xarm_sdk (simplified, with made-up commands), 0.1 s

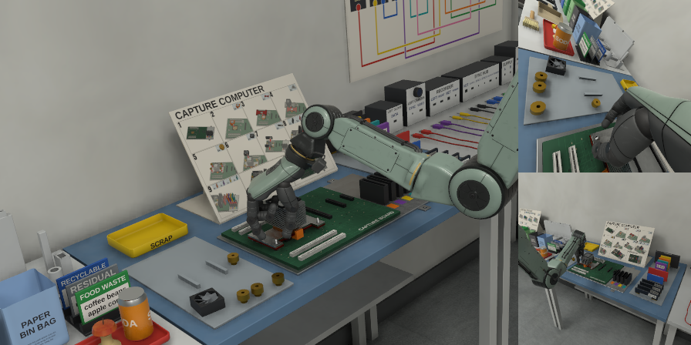R 637 210 857, 0 0 -100, 70 71 0, 19, tips 20 30 149, 20 82 150, 8 53 90, -13 49 80. Base. Camera -389 1007 1493, 74 -56 -36, -63 -76 -11
arm.set_servo_cartesian([637.3, 209.5, 856.9, 179.9, -0.2, 135.3])
arm.set_gripper_position(137)
arm.move_thumb(19.7, 29.7, 148.5)
arm.move_index(20.2, 82.1, 150.1)
arm.move_middle(7.9, 52.6, 89.8)
arm.move_ring(-13.5, 48.6, 79.9)
base.move(0.0, 0.0, 0.0)

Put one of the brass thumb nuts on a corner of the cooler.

arm.set_servo_cartesian([641.5, 221.7, 858.9, 179.9, 0.1, 130.4])
arm.move_thumb(19.9, 29.8, 148.5)
arm.move_index(19.4, 82.3, 150.1)
arm.move_middle(7.8, 52.2, 89.6)
arm.move_ring(-13.5, 48.5, 79.6)
